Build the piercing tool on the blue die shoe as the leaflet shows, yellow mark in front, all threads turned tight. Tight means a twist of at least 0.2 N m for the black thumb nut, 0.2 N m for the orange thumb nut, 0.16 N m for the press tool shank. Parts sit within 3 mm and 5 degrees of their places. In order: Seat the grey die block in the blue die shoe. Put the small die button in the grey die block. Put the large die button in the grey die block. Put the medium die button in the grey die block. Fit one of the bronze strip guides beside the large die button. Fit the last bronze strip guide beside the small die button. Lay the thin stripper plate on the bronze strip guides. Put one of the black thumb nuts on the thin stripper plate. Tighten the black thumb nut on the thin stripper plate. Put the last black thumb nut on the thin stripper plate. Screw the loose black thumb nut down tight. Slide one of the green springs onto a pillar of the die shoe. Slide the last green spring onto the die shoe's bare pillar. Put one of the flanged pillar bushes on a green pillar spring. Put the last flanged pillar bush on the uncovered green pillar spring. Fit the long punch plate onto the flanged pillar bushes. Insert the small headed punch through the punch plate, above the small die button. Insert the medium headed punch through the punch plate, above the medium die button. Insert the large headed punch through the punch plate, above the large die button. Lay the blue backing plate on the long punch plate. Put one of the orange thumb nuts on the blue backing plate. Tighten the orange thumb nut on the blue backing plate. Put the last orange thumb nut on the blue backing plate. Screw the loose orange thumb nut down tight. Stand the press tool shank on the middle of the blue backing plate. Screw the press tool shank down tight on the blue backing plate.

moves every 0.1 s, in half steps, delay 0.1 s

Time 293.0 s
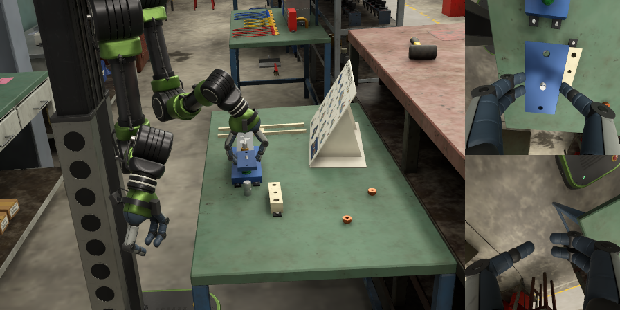C524 R443663504500600500543500590022t500480630i512519630m488519630e424644593 L499663620500600500600500500050t500534644i512467646m488467646e437642685

L493470548
L492480536
L494490522
hold
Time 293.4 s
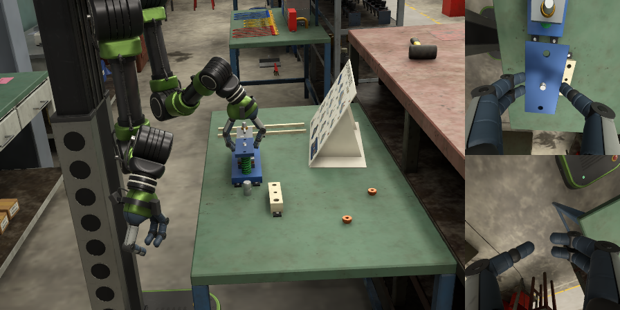C524 R443663504500600500543500590022t500480630i512519630m488519630e424644593 L498657629500600500600500498050t500534644i512467646m488467646e435643690

hold
hold
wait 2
B501503500
B503513500
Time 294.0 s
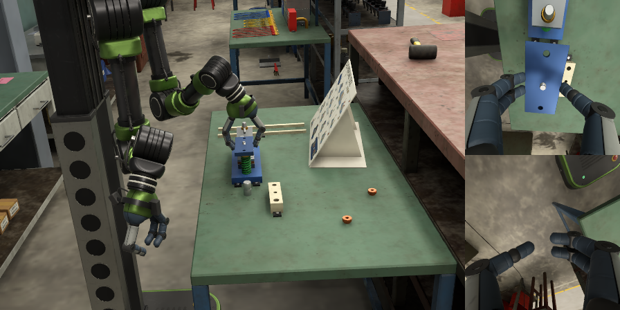C524 R443663504500600500543500590022t500480630i512519630m488519630e424644593 L498657630500600500600500498050t500534644i512467646m488467646e435643690

B507526500
B510539500
B513549501
L500496512 B514555501
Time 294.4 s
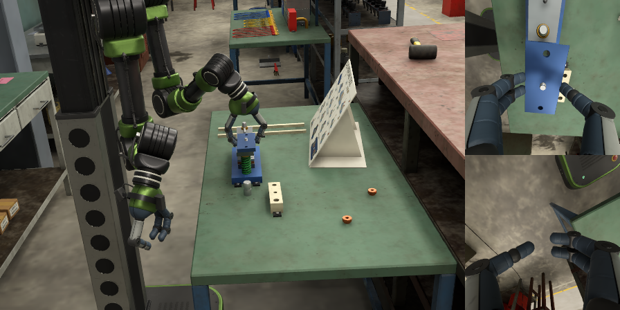C524 R445664513500600501543499590022t500480630i512519630m488519630e427644604 L500657639500600501600500498050t500534644i512467646m488467646e438643701

B515558501
B515556501
R496502494500500500500 B514551500
B511543500
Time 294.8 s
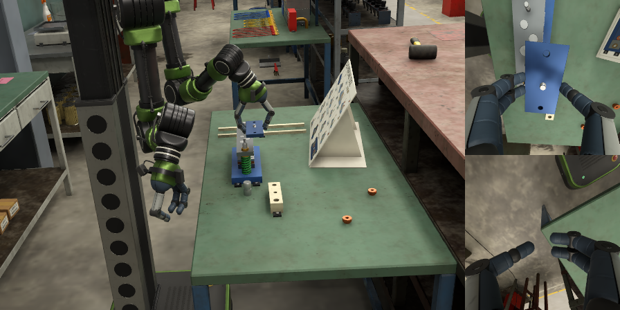C524 R453663540500600500543500590022t500480630i512519630m488519630e434644628 L508657666499600500600501499050t500534644i512467646m488467646e444643726

L496494496500500498500 B508533500
B505519500
B502507500
hold
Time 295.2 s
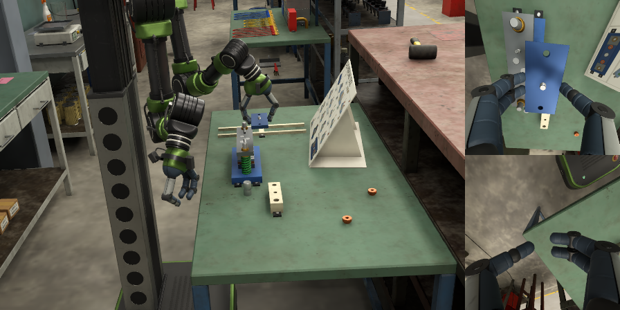C524 R457663554500600500543500590022t500480630i512519630m488519630e438644643 L512657681500600500600500498050t500534644i512467646m488467646e448643741

L498496490
hold
hold
hold
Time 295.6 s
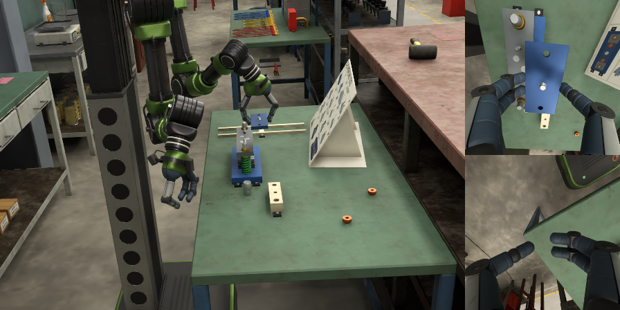C524 R457664553500600500543500590022t500480630i512519630m488519630e438644643 L511657679500600500600500498050t500534644i512467646m488467646e448643741

hold
hold
hold
hold
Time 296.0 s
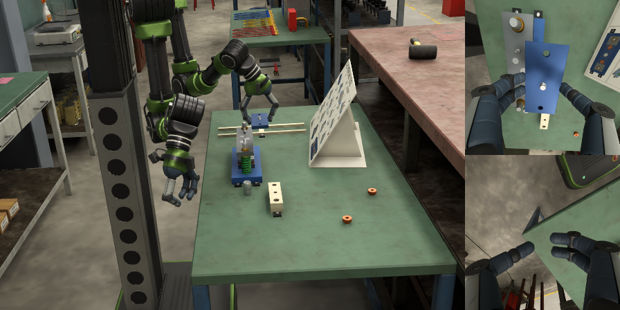C524 R457663554500600500543500590022t500480630i512519630m488519630e438644643 L512657681500600500600500498050t500534644i512467646m488467646e448643741

hold
hold
L496498506
L496504506
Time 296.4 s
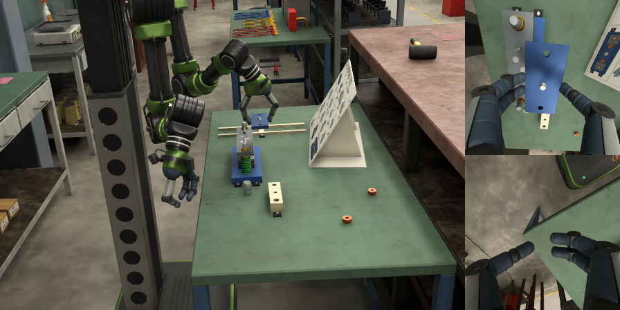C524 R457663554500600500543500590022t500480630i512519630m488519630e438644643 L512657680500600500600500498050t500534644i512467646m488467646e448643741

L496512502
L496518498498500500500
L496518494
L496514496498502500500
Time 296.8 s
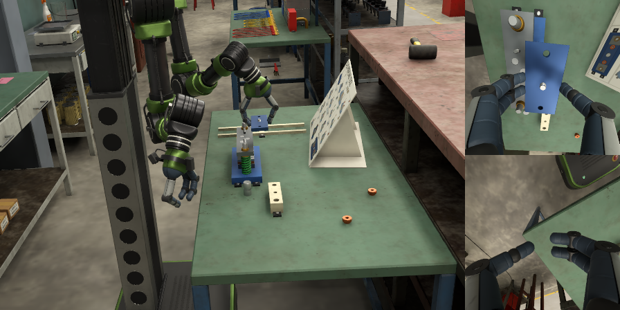C524 R457663554500600500543500590022t500480630i512519630m488519630e438644643 L511659680500600500600500498050t500534644i512467646m488467646e447643742

L496508498
hold
hold
hold
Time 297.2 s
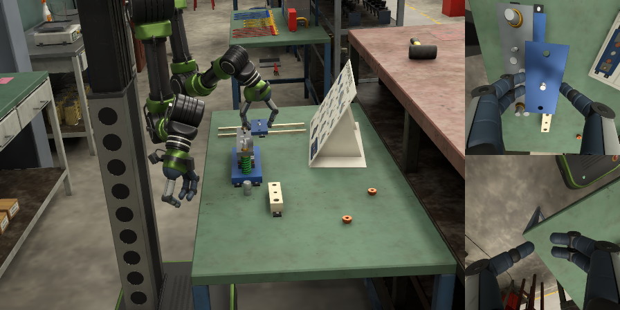C524 R457663554500600500543500590022t500480630i512519630m488519630e438644643 L511662680500600499600500498050t500534644i512467646m488467646e447643743

L498494502
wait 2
L480496502500498500500
L462498500
L444500501502498502500
L436500501502498502500
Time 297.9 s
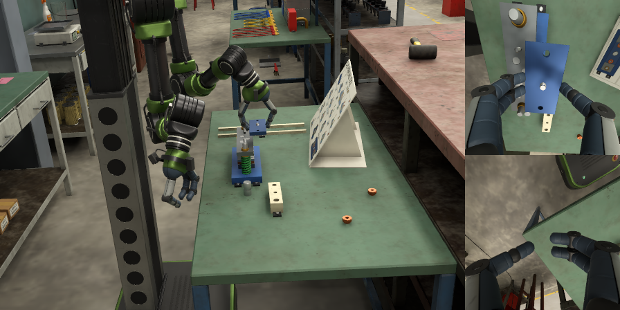C524 R457663554500600500543500590022t500480630i512519630m488519630e438644643 L509662679500600499600500498050t500534644i512467646m488467646e446643744

L444504501
L458508502502498502500
L478506502
L490502502500498500500
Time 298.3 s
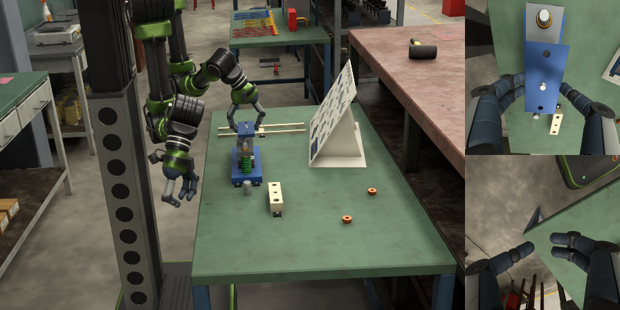C524 R457663554500600500543500590022t500480630i512519630m488519630e438644643 L500663679499600500600501499050t500534644i512467646m488467646e443644747

L496498502
hold
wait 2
L496500502500500502500
L496504502
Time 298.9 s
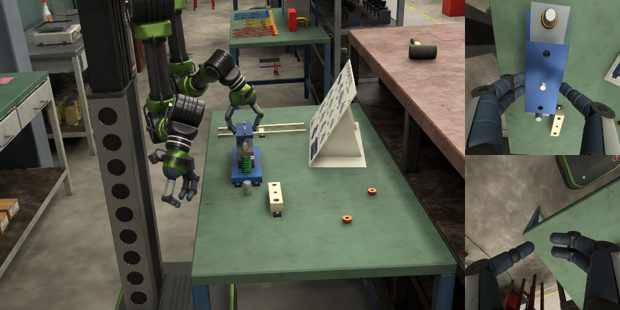C524 R457663554500600500543500590022t500480630i512519630m488519630e438644643 L499664679499600500600501500050t500534644i512467646m488467646e442644747

L496508502
L498508502
L498508502
L498508502
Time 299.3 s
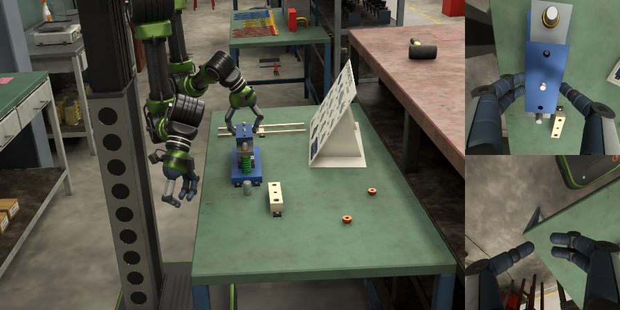C524 R457663554500600500543500590022t500480630i512519630m488519630e438644643 L498666679498600501600502500050t500534644i512467646m488467646e442644748

L498508502
L498508502
L498510502
L498510502
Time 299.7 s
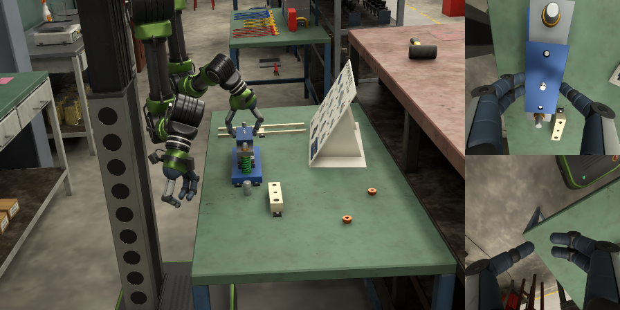C524 R457663554500600500543500590022t500480630i512519630m488519630e438644643 L498668679498600501600502500050t500534644i512467646m488467646e442644748

L498510502t500475494i500523494
L496508502
hold
hold
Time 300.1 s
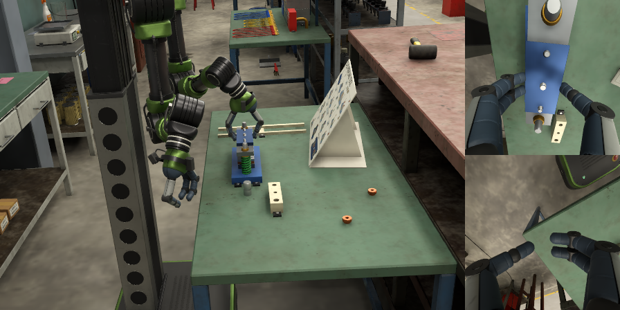C524 R457663554500600500543500590022t500480630i512519630m488519630e438644643 L498671679498600501600502500050t500534644i512468646m488467646e441644749

L498496502
hold
hold
L498496502
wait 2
L498500502t500482496i500516496m500515496
Lt500495499i500505499m500505499
Lt500501500i500499500m500499500
Lt500502500i500498500m500498500
Lt500503500i500497500m500497500
Lt500504500i500495500m500495500
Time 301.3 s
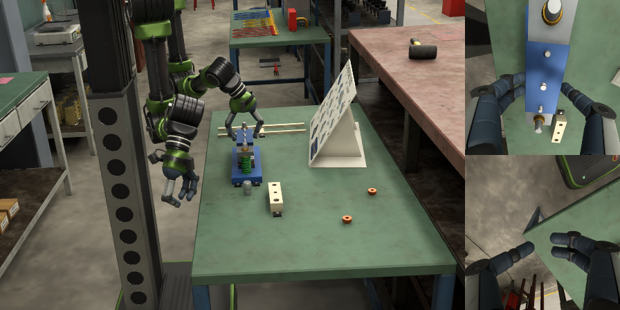C524 R457663554500600500543500590022t500480630i512519630m488519630e438644643 L498671679498600501600502500053t500537645i512466646m488466646e441644749

Lt500505500i500494500m500494500
Lt500503501
Lt500501501
hold
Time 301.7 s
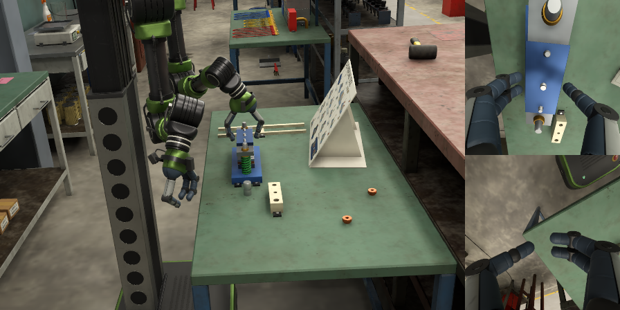C524 R457663554500600500543500590022t500480630i512519630m488519630e438644643 L498671679498600501600502500065t500542645i512460646m488460646e441644749

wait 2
Ri500501501m500500501
Rt500492507i500507507m500507507
Rt500474516i500525516m500525516
Rt500456516i500538516m500538516
Rt500456508i500542509m500541508
hold
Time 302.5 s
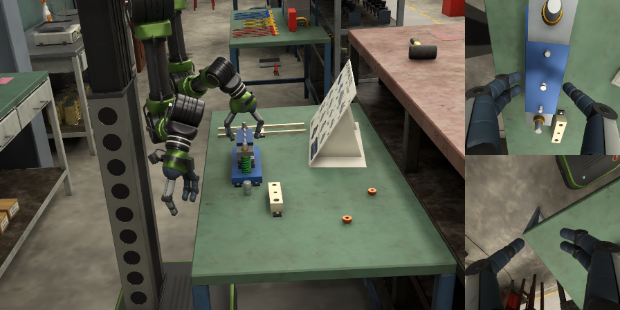C524 R457663554500600500543500590071t500454645i512542646m488543646e438644643 L498671679498600501600502500065t500542645i512460646m488460646e441644749

Rt500487498i500516498m500516498
Ri500508498m500509499
Rm500505499
R504498504500498500500t500505500i500496500m500495500 L498494502
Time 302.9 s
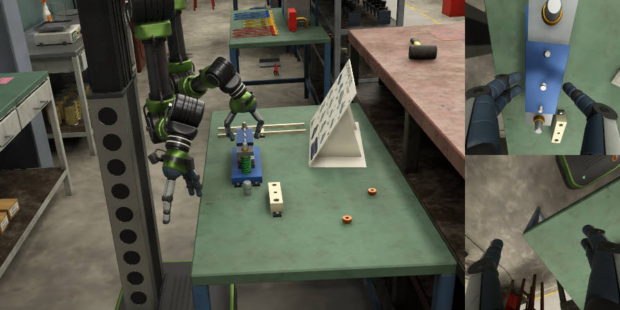C524 R457663554500600500543500590126t500425646i512572647m488572647e438644643 L498671679498600501600502500065t500542645i512460646m488460646e441644749

R522498514500490500500t500512500i500488500m500488500 L498474504
R546500524500478500500t500511500m500489500 L500452516500498500500
R578506539500464500500t500510499i500490499m500490499 L508440550500488500500
R604516551500454500500t500511499i500490499m500490499 L515442588500478500500
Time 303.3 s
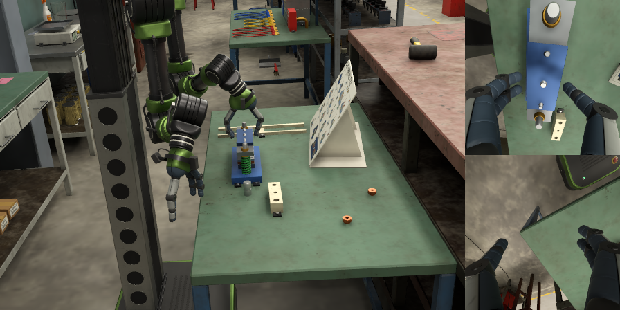C524 R460663556500600500538500592110t500436646i512562647m488563647e438644644 L498667680498600501600502500065t500542645i512460646m488460646e442644749

R623522561500448498500t500511500i500489500m500489500 L521452622502466500500
R631526567500446498500t500512500i500488500m500488500 L523464642502458500500
R635528567500446498500t500512500i500487500m500488500 L521476652502452498500
R635530567500448498500t500512500i500488500m500488500 L519486656502448498500
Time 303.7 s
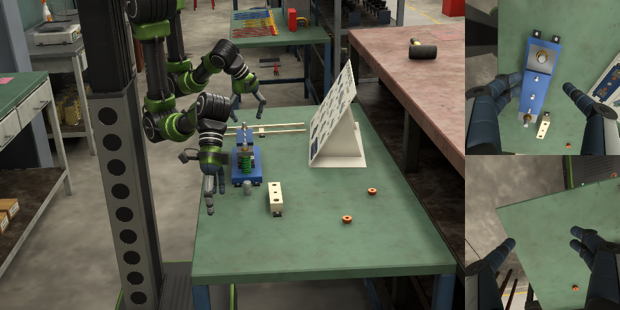C524 R480667564499600500511500599084t500449646i512550647m488550647e435644647 L502659697498600500598502518065t500542645i512460646m488460646e439644753

R635528567500452498500t500512500i500488500m500488500 L515496658502444498500
R637528567500454498500t500512500i500488500m500488500 L511502658502440500500
R637526565500458498500t500512500i500488500m500488500 L505508658502438500500
R637526567502460498500t500503500i500498500m500498500 L503514658504436498500
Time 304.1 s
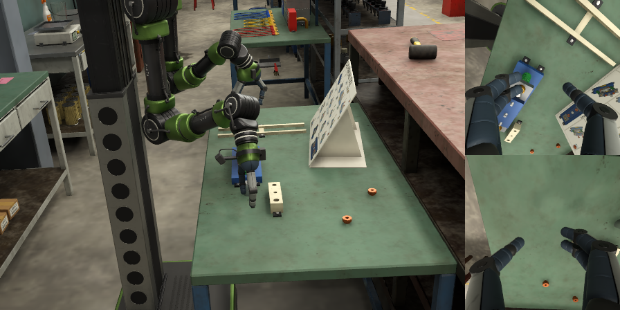C524 R503672576499600499481500598055t500464646i512535647m488535647e437644644 L505657724498600499588502548065t500542645i512460646m488460646e430643760

R639522567502464498500t500506499i500495499m500495499 L501518658504436498500
R639522567502466498500t500501500i500499500m500499500 L499522658504436498500
R639520567500468498500t500505499i500496499m500496499 L497522658502438498500
R637520567500470498500t500502500i500498500m500497500 L497524658502440498500
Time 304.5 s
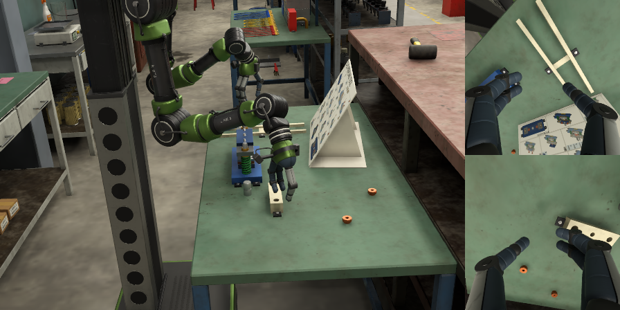C524 R527676587499600500460500592041t500471645i512529646m488529646e446644639 L506660750499600499564501577065t500542645i512460646m488460646e421642758

R637518569502472498500t500503500m500498500 L495524658502446500500
R637518569502474498500t500499501i500501501m500501501 L495522658504450500500
R637518569502478498500t500503500i500498500m500498500 L495516658504458500500
R637518569500480498500t500499500i500499500m500499500 L493512658504466498500
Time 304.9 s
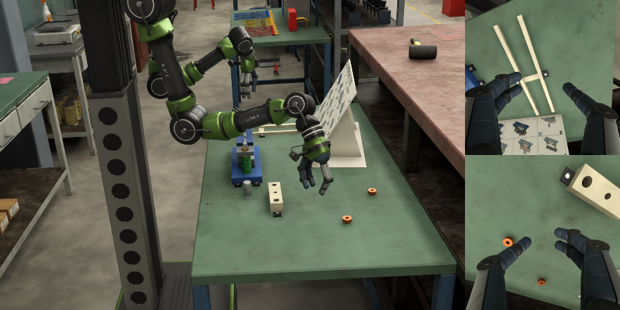C524 R551680598499600500445499583037t500473645i512527646m488527646e460641636 L506664777499600498536502593065t500542645i512460646m488460646e422642751

R637518567500480498500 L491508652502476498500
R635518565500482498500 L491506640502484500500
R629518561500482496500 L493504612
R616520555500486496500 L493506580504496500500
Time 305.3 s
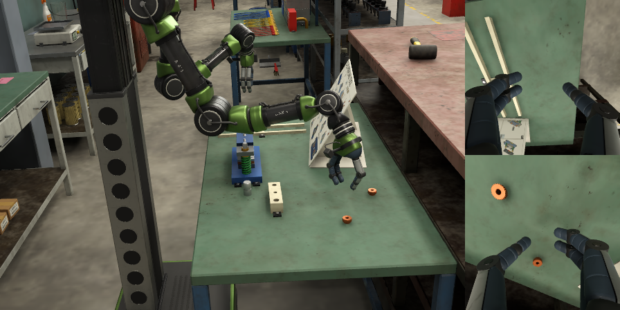C524 R574684610499600500435499576037t500472645i512526646m488526646e478635637 L505665802500600498520502598065t500542645i512460646m488460646e432644749

R588524539500490498500 L494504546
R556524524502494498500
R528516510
R510508502
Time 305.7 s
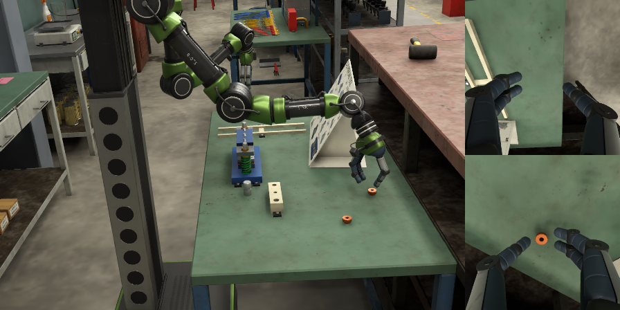C524 R590687617499600499430500572037t500472645i512526646m488526646e493626638 L505666813500600499518501598065t500542645i512460646m488460646e436644751

hold
hold
hold
hold
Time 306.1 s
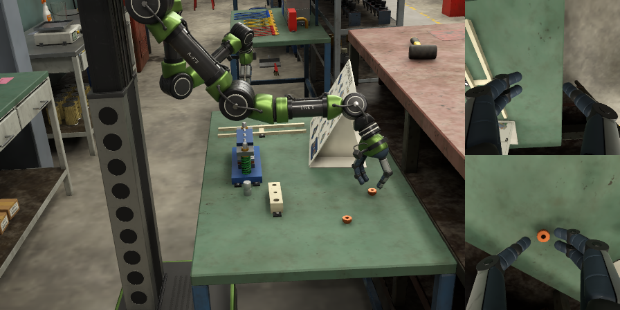C524 R593689618500600500430500571037t500472645i512526646m488526646e494625638 L504666813500600500518500598065t500542645i512460646m488460646e436644751

hold
hold
hold
R498498498 L498500498
hold
R498498498
R498498498 L498498498
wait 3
R504514506
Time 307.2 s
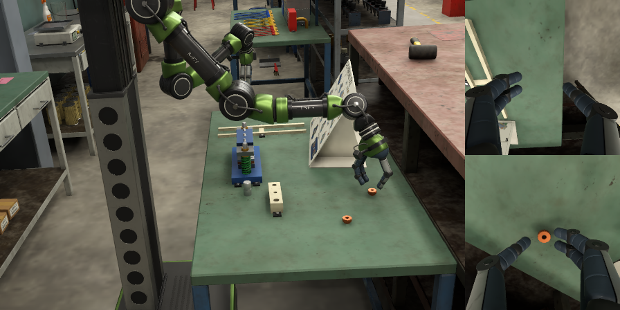C524 R593689618500600500430500571037t500472645i512526646m488526646e494625638 L505666813500600500518500598065t500542645i512460646m488460646e435644751

R508532510
R508542512
R504542508
R500530504
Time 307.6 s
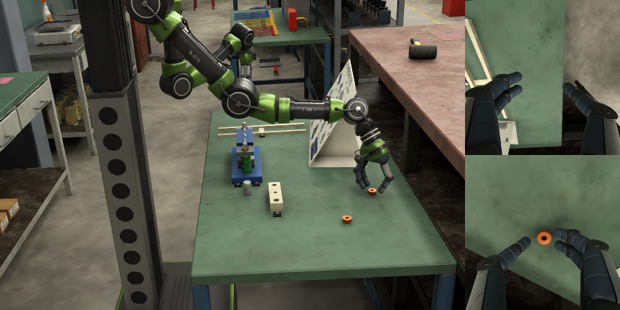C524 R594693619500600500430500571037t500472645i512526646m488526646e496624638 L505666813500600500518500598065t500542645i512460646m488460646e435644751

hold
hold
hold
hold
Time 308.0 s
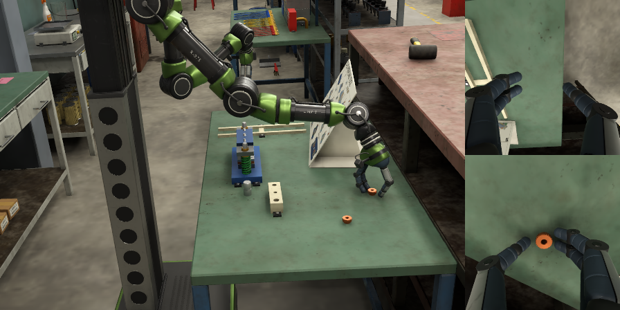C524 R594697619500600500430500571037t500472645i512526646m488526646e497623638 L505666813500600500518500598065t500542645i512460646m488460646e435644751

Rt500504500i500496500m500495500
hold
Rt500504500i500496500
Rt500504500i500496500m500495500
Rt500504500i500496500
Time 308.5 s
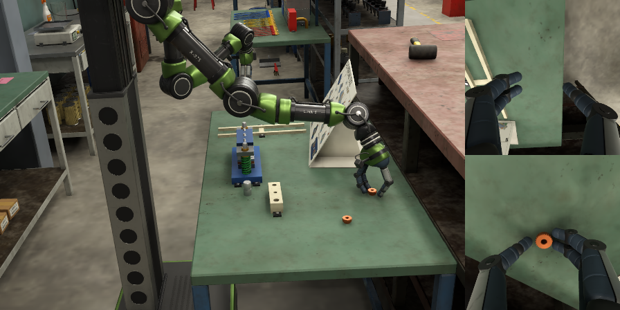C524 R594697619500600500430500571031t500475645i512523646m488522646e497623638 L505666813500600500518500598065t500542645i512460646m488460646e435644751

Rt500504500i500496500m500495500
Rt500504500i500496500m500495500
Rt500504500i500496500m500495500
Rt500504500i500496500m500495500
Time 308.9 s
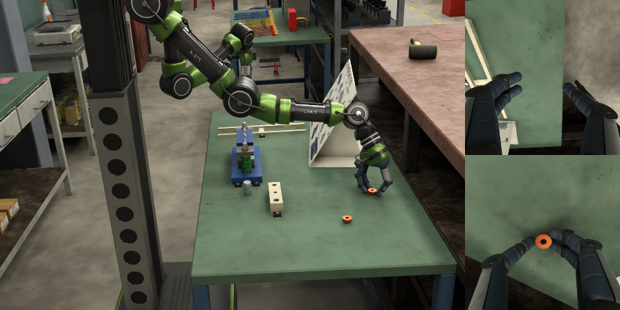C524 R594697619500600500430500571021t500480645i512518646m488517646e497623638 L505666813500600500518500598065t500542645i512460646m488460646e435644751

Rt500499500i500499500m500501500
Rt500504499i500497499m500497499
Rt500509496i500494497m500493497
Rt500513495i500491497m500490496
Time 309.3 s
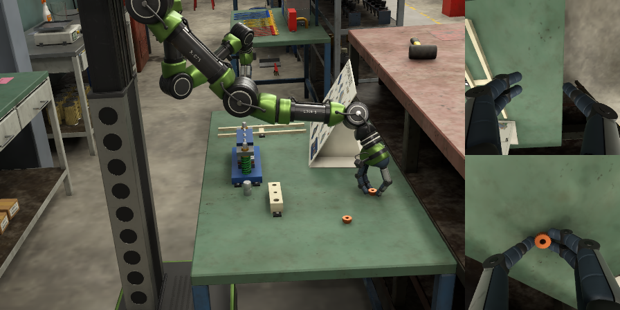C524 R594697619500600500430500571019t500480645i512517647m488516647e497623638 L505666813500600500518500598065t500542645i512460646m488460646e435644751

hold
hold
hold
R492478504500498500500
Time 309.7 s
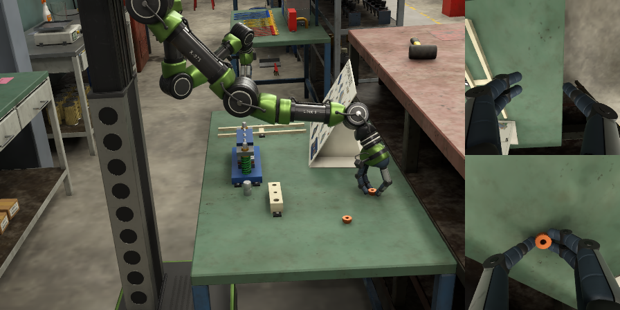C524 R594697619500600500430500571016t500482644i512516646m488515646e497623638 L505666813500600500518500598065t500542645i512460646m488460646e435644751

R484458510
R460446534498494500500
R431446561498492500500
R407450583500490500500
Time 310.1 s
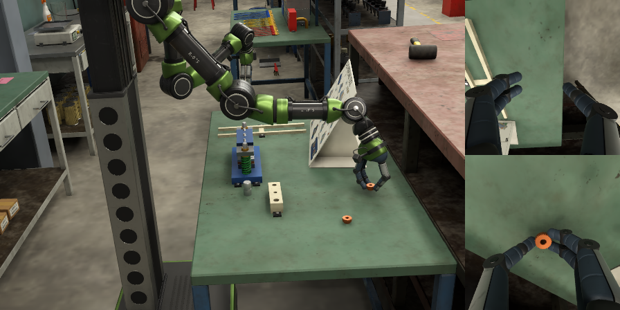C524 R592692621500600500429500570016t500482644i512516646m488515646e493626639 L505666813500600500518500598065t500542645i512460646m488460646e435644751

R395452593500490500500
R389456597
R389460601500494502500
R391464603
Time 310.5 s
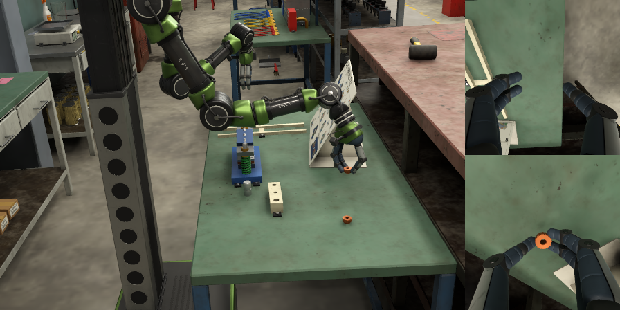C524 R576684636501600499425501566016t500482644i512516646m488515646e476636644 L504666813500600500518500598065t500542645i512460646m488460646e435644751

R395466609
R403468615502498502500
R415470625502494502500
R433476635502490502500
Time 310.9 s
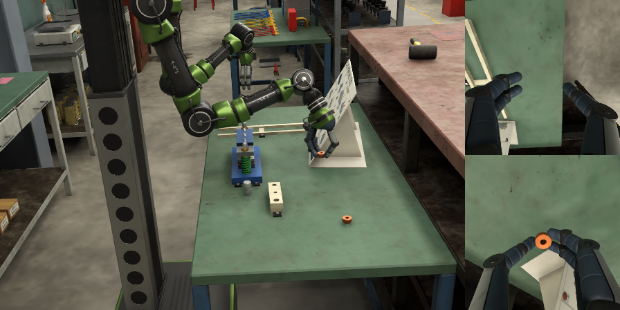C524 R558678655501600499424501565016t500482644i512516646m488515646e462641648 L505666813500600500518500598065t500542645i512460646m488460646e435644751

R453482642500484502500
R475488640500478502500
R491494634500472500500i500491497
R501502606502474500500
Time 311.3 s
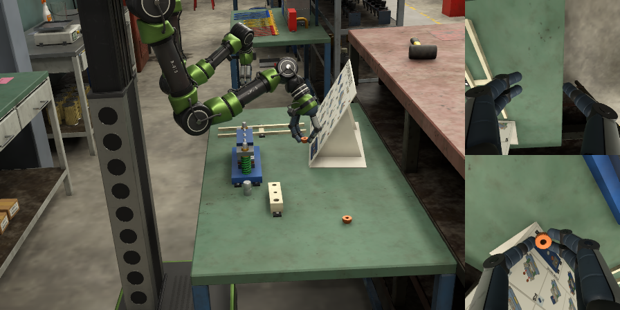C524 R549675678500600499419501558016t500482644i512516646m488515646e459641653 L505666813500600500518500598065t500542645i512460646m488460646e436644751

R503508576502478500500
R502508542
hold
hold
